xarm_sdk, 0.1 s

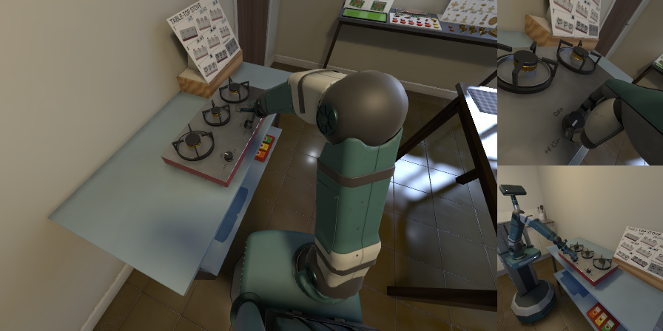R 587 265 102, -3 26 -96, 100 8 -1, 15, tips 16 26 124, 15 68 125, 6 45 62. Base. Camera 9 183 658, 54 8 -84, 14 -99 0
arm.set_servo_cartesian([586.8, 264.9, 102.1, -179.5, -15.2, 94.4])
arm.set_gripper_position(133)
arm.move_thumb(15.7, 26.4, 123.8)
arm.move_index(15.4, 68.0, 124.8)
arm.move_middle(6.5, 44.8, 62.5)
base.move(0.0, 0.0, 0.0)

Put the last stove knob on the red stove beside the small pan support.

arm.set_servo_cartesian([587.0, 263.7, 101.6, -179.7, -21.8, 87.0])
arm.set_gripper_position(4)
arm.move_thumb(16.2, 35.3, 121.8)
arm.move_index(16.5, 59.3, 122.8)
arm.move_middle(6.5, 44.8, 62.4)
